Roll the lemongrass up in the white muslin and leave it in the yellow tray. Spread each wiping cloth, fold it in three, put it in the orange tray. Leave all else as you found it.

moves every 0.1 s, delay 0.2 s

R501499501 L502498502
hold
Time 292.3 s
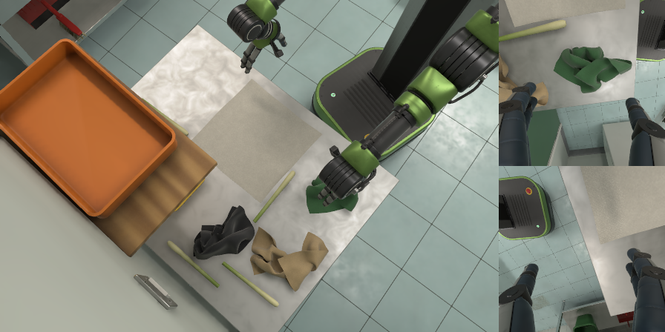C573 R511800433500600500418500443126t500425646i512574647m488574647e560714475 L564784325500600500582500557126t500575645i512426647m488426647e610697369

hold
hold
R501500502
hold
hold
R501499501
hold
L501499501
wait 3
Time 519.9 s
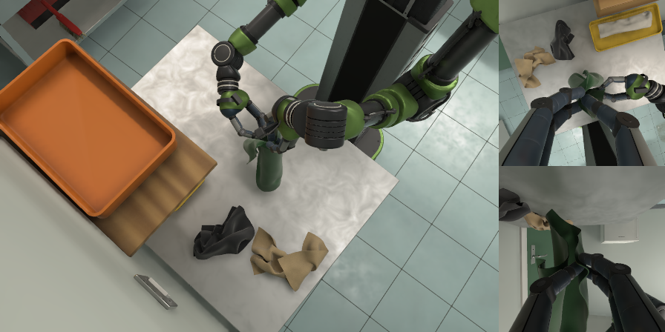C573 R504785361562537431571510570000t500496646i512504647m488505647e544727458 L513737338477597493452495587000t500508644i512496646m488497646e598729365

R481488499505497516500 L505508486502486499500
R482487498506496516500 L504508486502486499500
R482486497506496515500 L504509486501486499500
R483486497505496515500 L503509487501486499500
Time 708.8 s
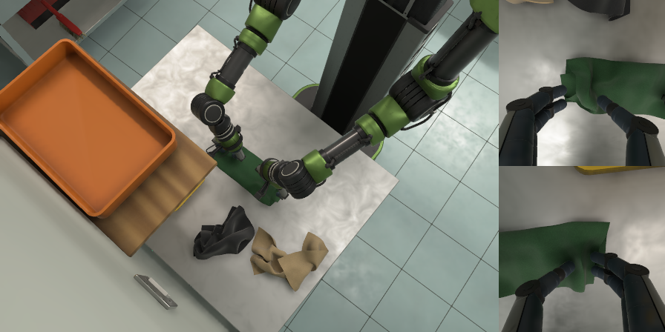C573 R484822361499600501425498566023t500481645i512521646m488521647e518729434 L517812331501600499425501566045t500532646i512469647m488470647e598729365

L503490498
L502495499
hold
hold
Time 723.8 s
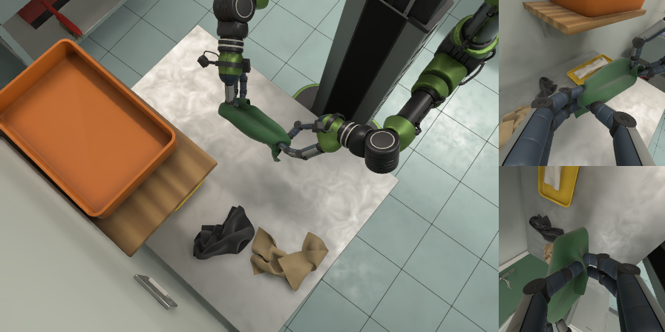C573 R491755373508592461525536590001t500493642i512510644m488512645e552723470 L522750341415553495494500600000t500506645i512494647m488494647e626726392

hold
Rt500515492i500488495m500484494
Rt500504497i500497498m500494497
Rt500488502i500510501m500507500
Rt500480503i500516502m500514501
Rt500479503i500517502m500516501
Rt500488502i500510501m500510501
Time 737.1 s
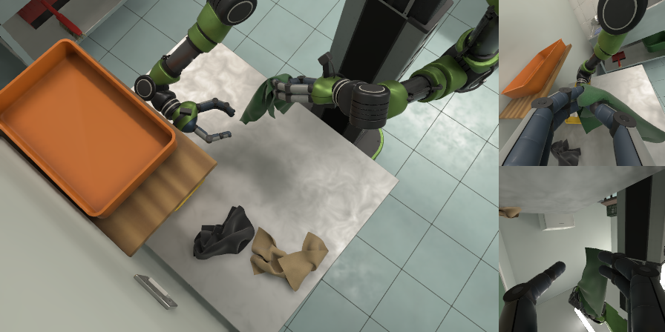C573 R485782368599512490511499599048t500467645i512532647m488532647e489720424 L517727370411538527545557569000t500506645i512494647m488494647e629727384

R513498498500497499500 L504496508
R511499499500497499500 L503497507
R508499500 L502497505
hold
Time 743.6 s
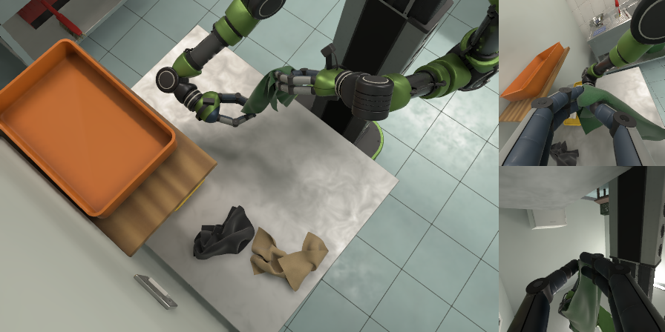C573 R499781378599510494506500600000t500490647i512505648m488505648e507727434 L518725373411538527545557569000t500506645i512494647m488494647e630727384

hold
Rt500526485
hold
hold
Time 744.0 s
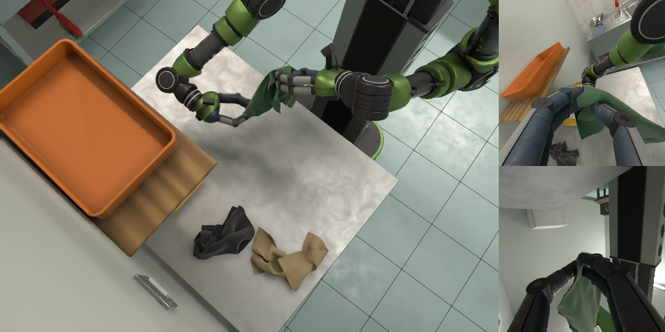C573 R499781378599510494506500600000t500492645i512503647m488503647e507727434 L518725373411538527545557569000t500506645i512494647m488494647e630727384

hold
hold
hold
hold
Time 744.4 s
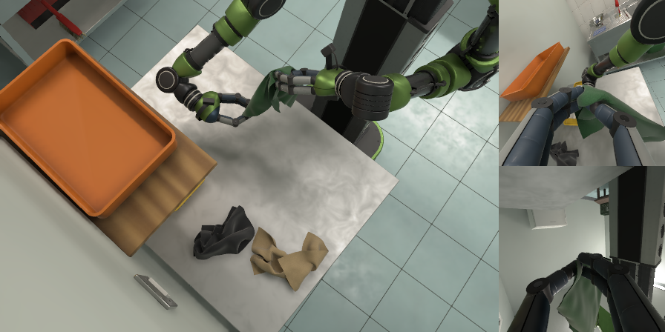C573 R499781378599510494506500600000t500492645i512503647m488503647e507727434 L518725373411538527545557569000t500506645i512494647m488494647e630727384

hold
hold
hold
hold
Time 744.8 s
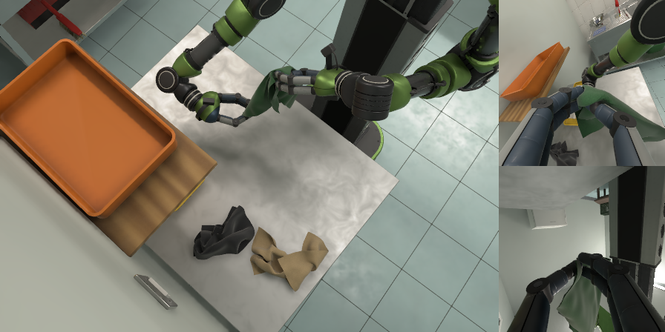C573 R499781378599510494506500600000t500492645i512503647m488503647e507727434 L518725373411538527545557569000t500506645i512494647m488494647e630727384

hold
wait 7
R498497501500501503500 L504501498501499500500
R495493502499502507500 L507502494503497499500
R491488502498503511500 L512504489505495498500
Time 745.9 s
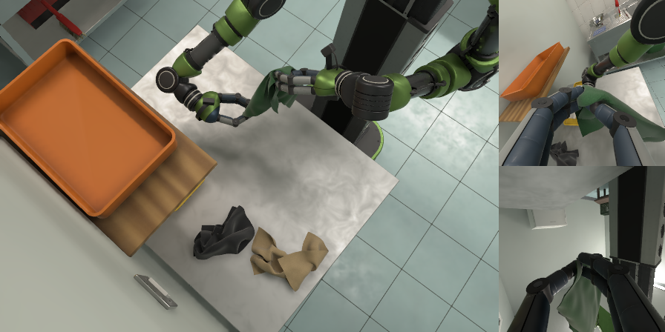C573 R499781377599511494506500600000t500492645i512503647m488503647e507727434 L519725373411538527545557569000t500506645i512494647m488494647e630727384

R490484503498505515500 L515505486507493498500
R488481502498506517500 L516507483508492497500
R489480502498506518500 L515508483509492497500
R489479501498506518500t500525485 L514510483509492497500
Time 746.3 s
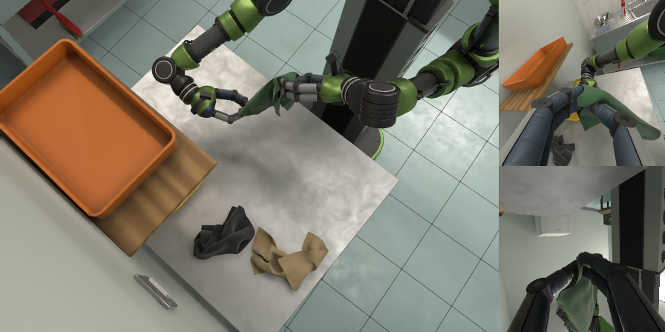C573 R495777378596527489511503599000t500492645i512503647m488503647e514729439 L523727368411538524541550576000t500506645i512494647m488494647e632725388

R490478501498505518500 L513511483509491497500
R491477501497506518500 L512511484509491497500
R492476501497506517500 L512511485509491497500
R493476500498506517500 L511512485508492497500
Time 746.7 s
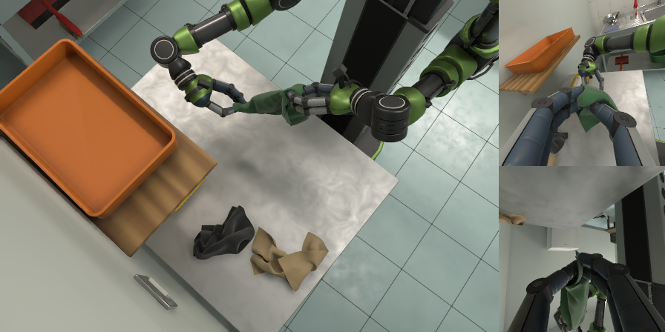C573 R491770378586547481517509598000t500493645i512503647m488502647e522730443 L527731362410539519535540585000t500506645i512494647m488494647e632724394

R494476499498506517500 L510512485508492497500
R496476498498506518500 L508513485508491497500
R496475498497506518500 L508513486509491497500
R497475498497505518500 L507513487509491497500
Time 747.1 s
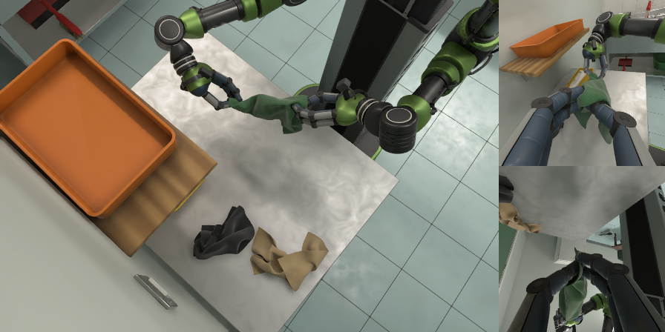C573 R488762378573563474521515597000t500493645i512503647m488502647e529730446 L530735356410541514527529592000t500506645i512494647m488494647e630724397

R498475497497505518500 L506514488509491497500
R499475496498506518500i500479488 L504514488509492497500
R501475496498506518500 L504515488509492497500
R501475496498506518500 L503514489508492497500
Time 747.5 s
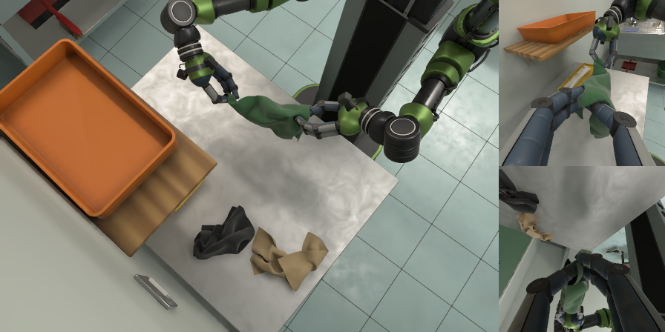C573 R487754376555577468523523595000t500493645i512503647m488502647e536729450 L532740351410543509518518597000t500506645i512494647m488494647e628724399

R502475495497506518500 L502514489508491497500
R503475494497506518500 L501514490509491497500
R504475494497506517500 L500514491509491497500
R504480495498505514500 L499512493507493498500
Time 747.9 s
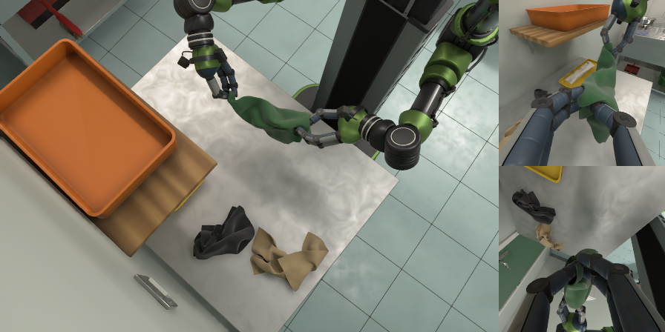C573 R486746374535586463524530592000t500494644i512502647m488502647e542728455 L532745347411545505509508599000t500506645i512494647m488494647e627724400

R504485496498503510500 L499509495505495499500
R502491498499502506500
hold
hold
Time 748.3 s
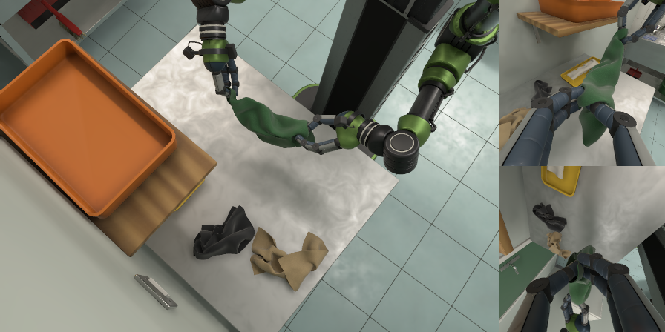C573 R487740372521589460524535590000t500494644i512502647m488502647e545727459 L532749345412547502502500600000t500506645i512494647m488494647e626724400

hold
hold
hold
hold
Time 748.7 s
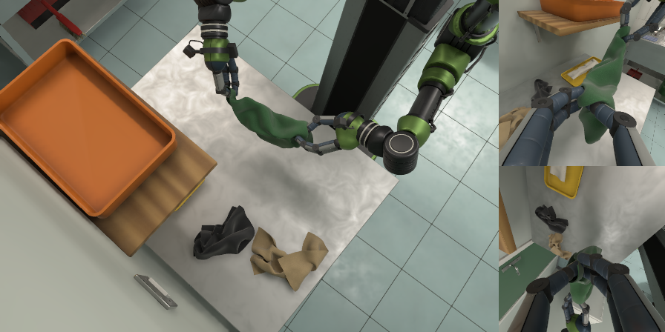C573 R487740372520589460524536590000t500494644i512502647m488502647e545727459 L532749345412547502502500600000t500506645i512494647m488494647e626724400

Lt500478487i500518490m500519490
Lt500493495i500504496m500505496
Lt500511500i500488499m500489499
Lt500518501i500483500m500484500
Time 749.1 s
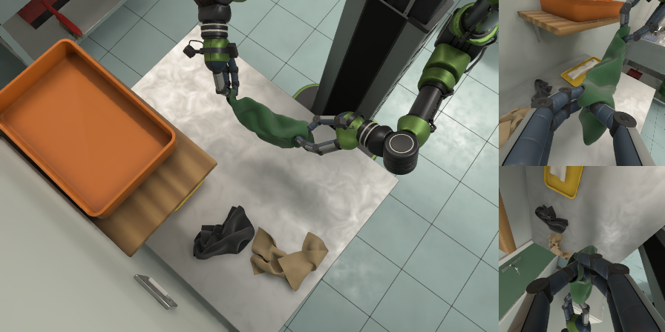C573 R487740372520589460524536590000t500494644i512502647m488502647e545727459 L532749345412547502502500600000t500506645i512494647m488493647e626724400

Lt500519501i500483500m500482500
Lt500511500i500490500m500490500
Lt500503500i500497500
hold
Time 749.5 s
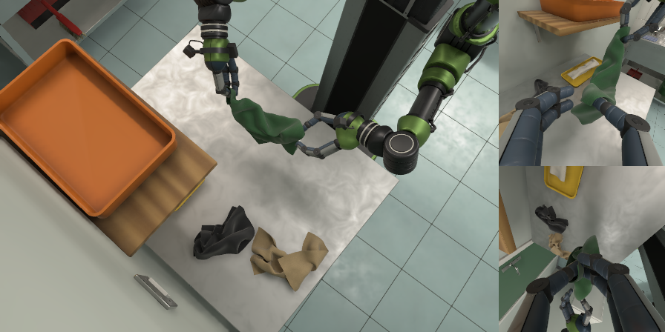C573 R487740372520589460524536590000t500494644i512502647m488502647e545727459 L532749345412547502502500600030t500525645i512477646m488477646e626724400

hold
hold
R501499500500499501500
R502497499501499502500
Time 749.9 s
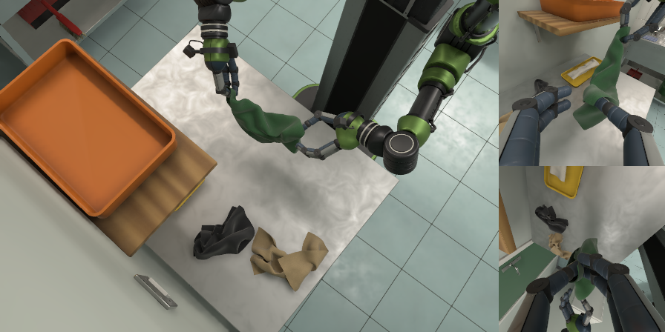C573 R487740372520589460524536590000t500494644i512502647m488502647e545727459 L532749345412547502502500600031t500525646i512477646m488477646e626724400

R502495497502497503500 L505500499
R502493496502496505500 L512501495
R502492494503495506500 L518504494500500501500
R502491494503495506500 L520508495500501503500
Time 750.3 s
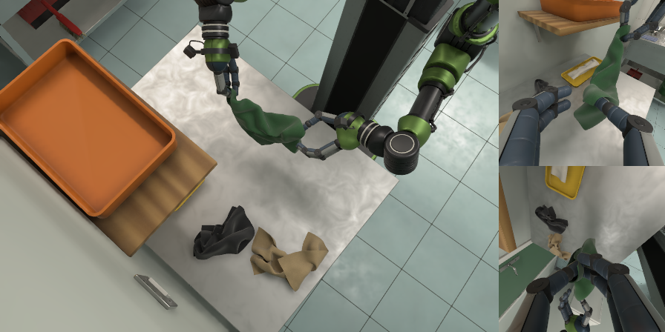C573 R487739372518591462520535592000t500494644i512502647m488502647e543727459 L534749344412547502502500600031t500525646i512477646m488477646e625724401

R503490494503495506500 L516518498500501505500
R503490494503495506500 L510530502500501508500
R503490494503495507500 L504539505501501509500
R503490494503495507500 L499543507501501509500
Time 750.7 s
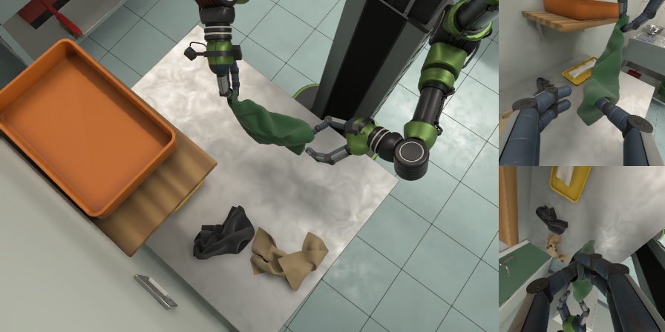C573 R488736369513593466512532594000t500494644i512502647m488502647e539728457 L539754343409542503503500600031t500525646i512477646m488477646e622724403

R503490494503495507500 L496544508500501507500
R503490494503495506500 L494544509500501506500
R502490494504495506500 L493544509500501505500
R502491494504495506500 L492543510500501505500
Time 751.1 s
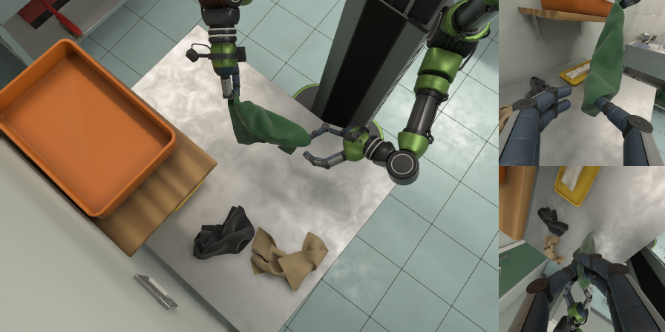C573 R489732367508595471504529596000t500494644i512502646m488502647e535729455 L538769346405532504505500600031t500525646i512477646m488477646e621724401

R502491494503495506500 L492538509500501504500
R502493496502496505500 L493530508500501503500
R502495498 L495519506
R502498500501499501500
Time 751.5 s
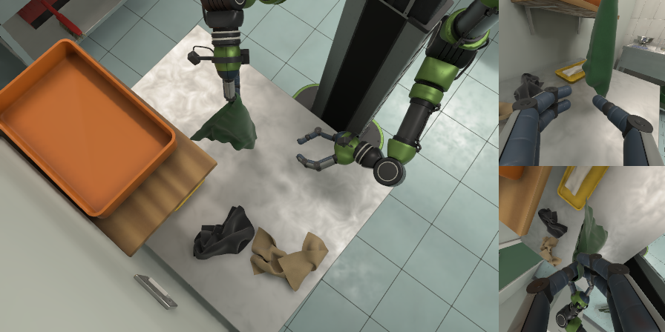C573 R489730365502597475497525597000t500494644i512501646m488502647e531729451 L535783348404526506506500600031t500525646i512477646m488477646e620726395

L500503502
R501499501
hold
hold
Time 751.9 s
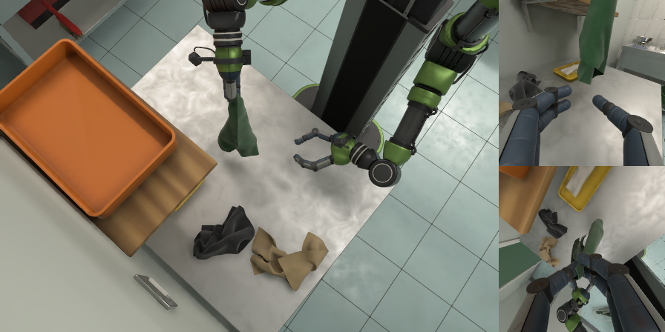C573 R489729365502597476496524597000t500494644i512501646m488502647e531729451 L534785349404526506506500600031t500525646i512477646m488477646e620726394

hold
hold
hold
hold
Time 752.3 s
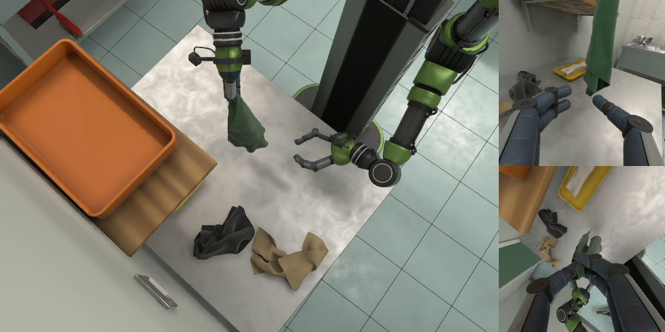C573 R489729365502597476496524597000t500494644i512501646m488502647e531729451 L534785349404526506506500600031t500525646i512477646m488477646e620726394

hold
hold
hold
hold
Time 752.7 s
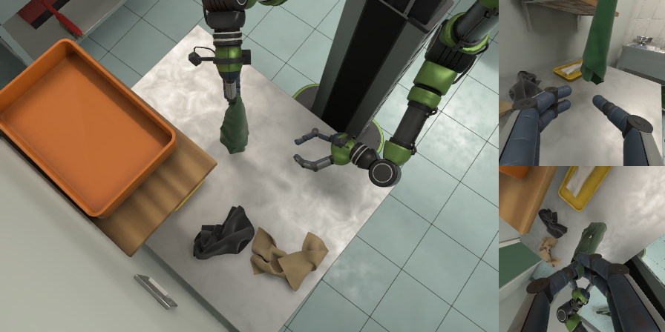C573 R489729365502597476496524597000t500494644i512501646m488502647e531729451 L534785349404526506506500600031t500525646i512477646m488477646e620726394

hold
hold
hold
hold
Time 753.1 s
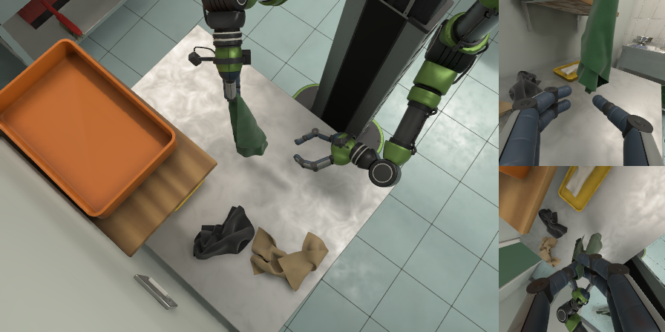C573 R489729365502597476496524597000t500494644i512501646m488502647e531729451 L534785349404526506506500600031t500525646i512477646m488477646e620726394

hold
hold
hold
hold
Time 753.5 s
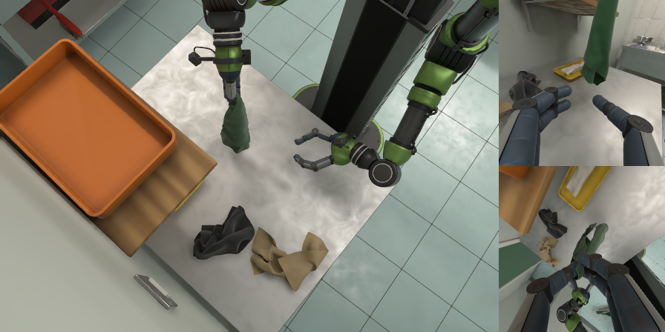C573 R489729365502597476496524597000t500494644i512501646m488502647e531729451 L534785349404526506506500600031t500525646i512477646m488477646e620726394

hold
hold
hold
hold
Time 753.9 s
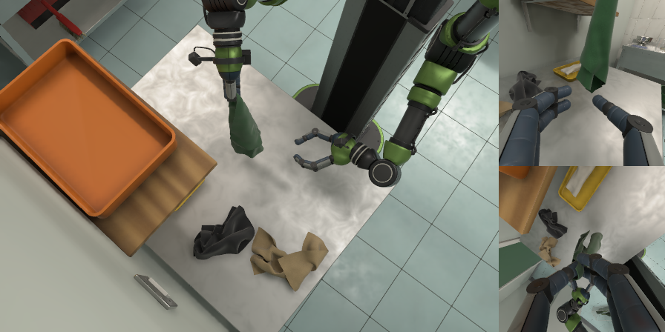C573 R489729365502597476496524597000t500494644i512501646m488502647e531729451 L534785349404526506506500600031t500525646i512477646m488477646e620726394

hold
hold
hold
hold
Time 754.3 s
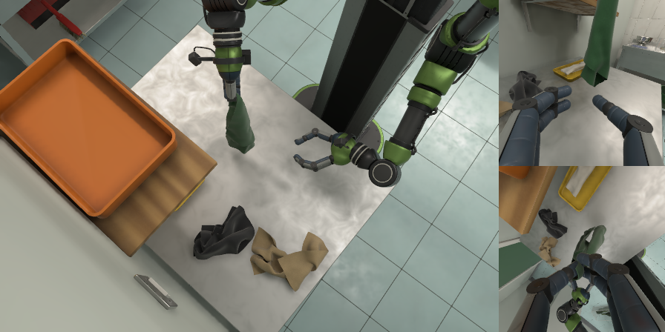C573 R489729365502597476496524597000t500494644i512501646m488502647e531729451 L534785349404526506506500600031t500525646i512477646m488477646e620726394

hold
hold
hold
hold
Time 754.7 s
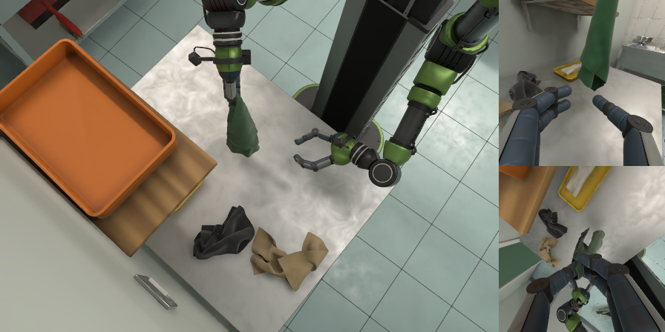C573 R489729365502597476496524597000t500494644i512501646m488502647e531729451 L534785349404526506506500600031t500525646i512477646m488477646e620726394

hold
hold
hold
hold
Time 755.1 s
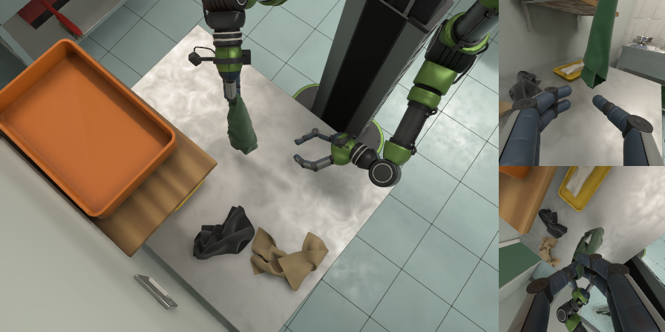C573 R489729365502597476496524597000t500494644i512501646m488502647e531729451 L534785349404526506506500600031t500525646i512477646m488477646e620726394

hold
hold
hold
hold
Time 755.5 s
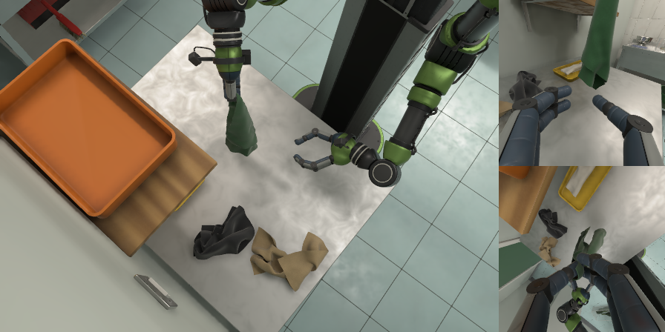C573 R489729365502597476496524597000t500494644i512501646m488502647e531729451 L534785349404526506506500600031t500525646i512477646m488477646e620726394

hold
hold
hold
hold
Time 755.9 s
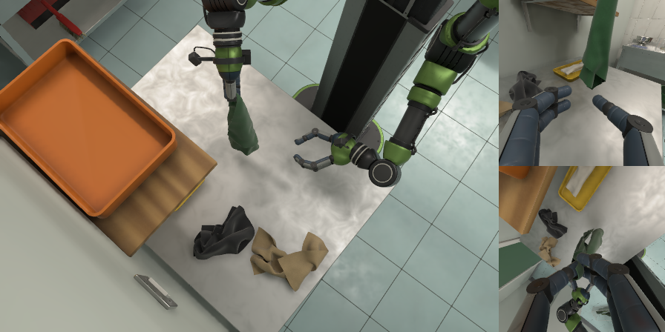C573 R489729365502597476496524597000t500494644i512501646m488502647e531729451 L534785349404526506506500600031t500525646i512477646m488477646e620726394

hold
hold
hold
hold
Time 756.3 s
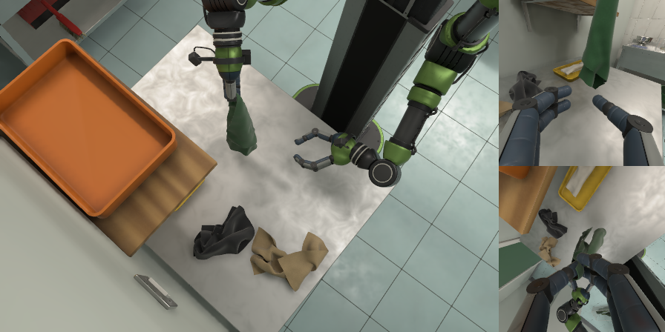C573 R489729365502597476496524597000t500494644i512501646m488502647e531729451 L534785349404526506506500600031t500525646i512477646m488477646e620726394

hold
hold
hold
hold
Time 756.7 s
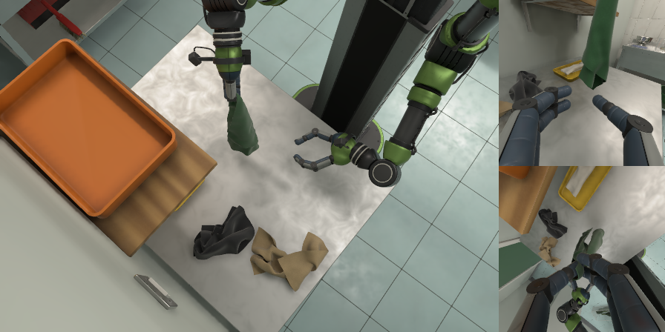C573 R489729365502597476496524597000t500494644i512501646m488502647e531729451 L534785349404526506506500600031t500525646i512477646m488477646e620726394

hold
hold
hold
hold
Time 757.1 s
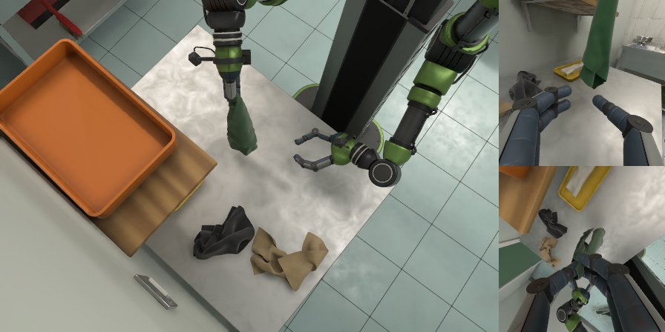C573 R489729365502597476496524597000t500494644i512501646m488502647e531729451 L534785349404526506506500600031t500525646i512477646m488477646e620726394

hold
hold
hold
hold
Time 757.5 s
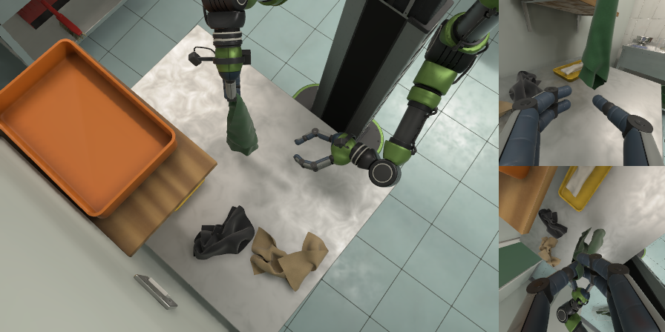C573 R489729365502597476496524597000t500494644i512501646m488502647e531729451 L534785349404526506506500600031t500525646i512477646m488477646e620726394

hold
hold
R501500500499498502500
R502499500497496505500
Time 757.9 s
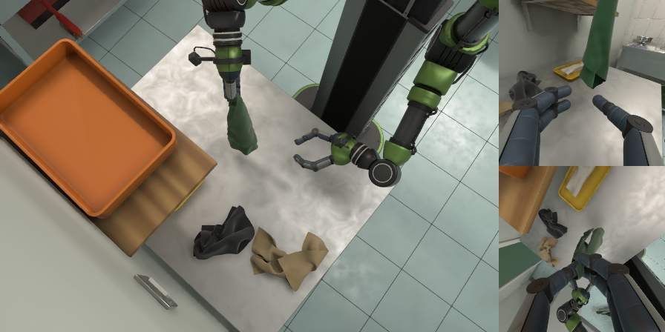C573 R489729365502597476496524597000t500494644i512501646m488502647e531729451 L534785349404526506506500600031t500525646i512477646m488477646e620726394

R503499500495493507500
R504499500494490509500
R505500499493489510500
R505500499493488511500t500523487
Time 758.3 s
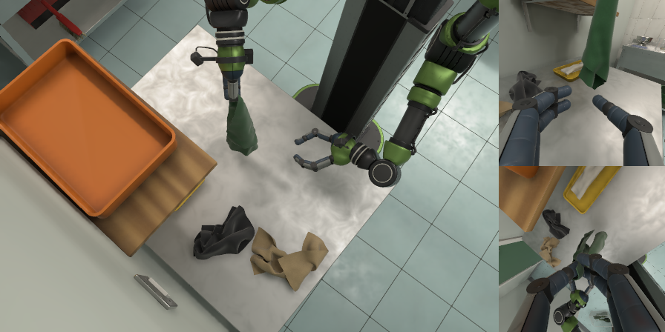C573 R490729364497596471487528595000t500494644i512501646m488502647e533729453 L534785349404526506506500600031t500525646i512477646m488477646e620726394

R505500499493488511500
R504499499493488511500
R504499499492489511500
R504500499492489511500
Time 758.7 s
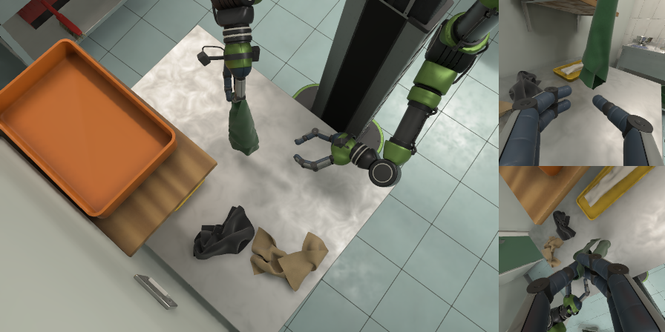C573 R491729364489592463469533589000t500495644i512501646m488502647e537728458 L534785349404526506506500600031t500525646i512477646m488477646e620726394

R504500499492488510500
R504500499493488510500
R504500499493488511500
R504500499493489511500
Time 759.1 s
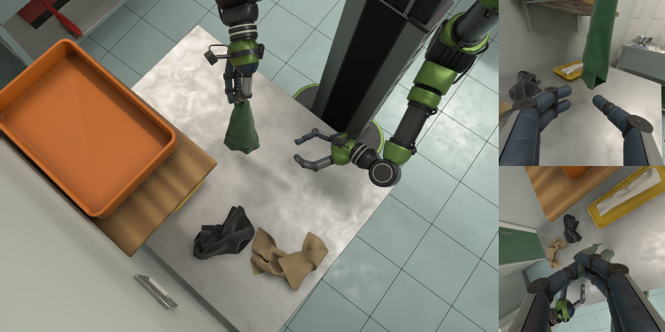C573 R492729363484587453453535581000t500495644i512501646m488502647e541727463 L534785349404526506506500600031t500525646i512477646m488477646e620726394

R504500498492489511500
R504500498492488510500
R504500499493488511500
R504500499493488511500
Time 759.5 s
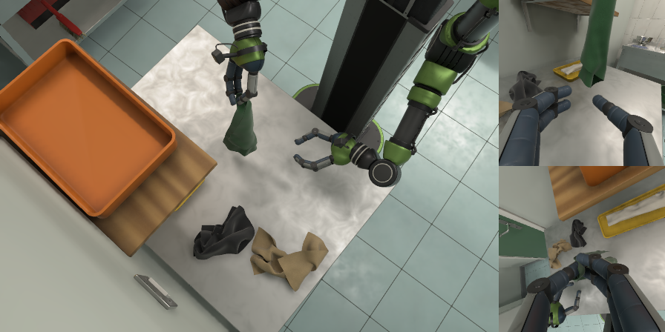C573 R493729362480579443438535570000t500495644i512501646m488502647e544725466 L534785349404526506506500600031t500525646i512477646m488477646e620726394

R503500499493488511500
R503500499493488511500
R503500498493489511500
R504500499493489510500
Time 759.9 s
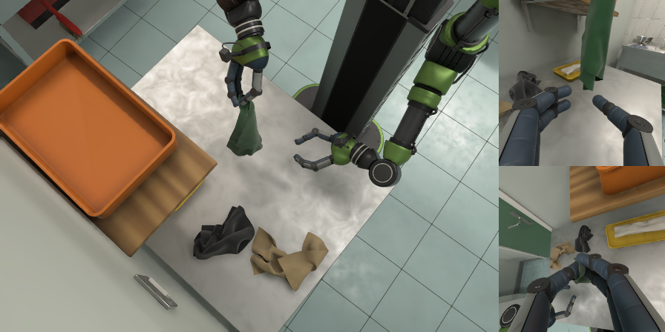C573 R494729361479572434424531558000t500495644i512501646m488503648e547725468 L534785349404526506506500600031t500525646i512477646m488477646e620726394

R504500499493488510500
R504500499493488511500
R503500498493488511500
R503500498493488511500
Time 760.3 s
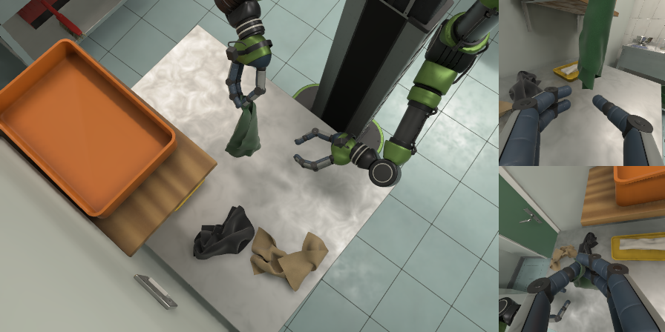C573 R495729360480563425414525544000t500495644i512501646m488503648e549724468 L534785349404526506506500600031t500525646i512477646m488477646e620726394

R503500498492488510500
R503500498492488511500
R503500499493489511500
R503500498493489511500
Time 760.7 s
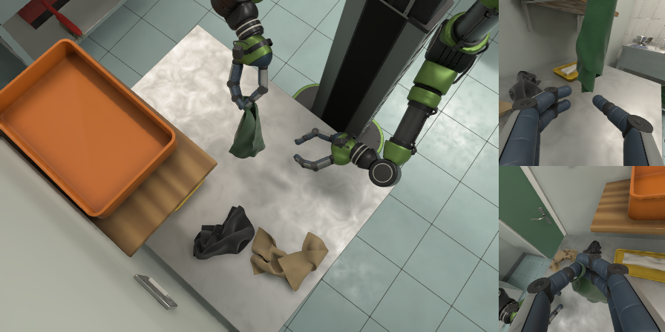C573 R496729359483554417406516529000t500495644i512500646m488503648e550724467 L534785349404526506506500600031t500525646i512477646m488477646e620726394

R503500498493488511500
R503500498493488510500
R502500499494490508500
R501500499496493506500
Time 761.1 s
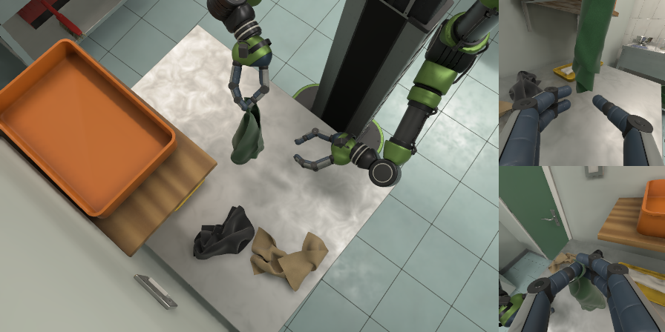C573 R497728358489544411401506515000t500496644i512500646m488503648e550725465 L534785349404526506506500600031t500525646i512477646m488477646e620726394

R501500500
hold
hold
R501499501500500501500
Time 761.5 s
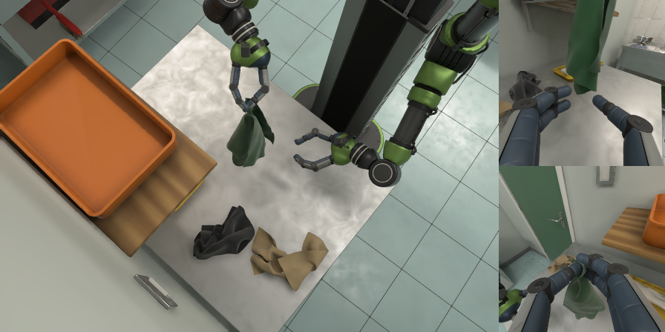C573 R498728358492541409400501509000t500496644i512500646m488503648e549725464 L534785349404526506506500600031t500525646i512477646m488477646e620726394

hold
hold
R500500500
hold
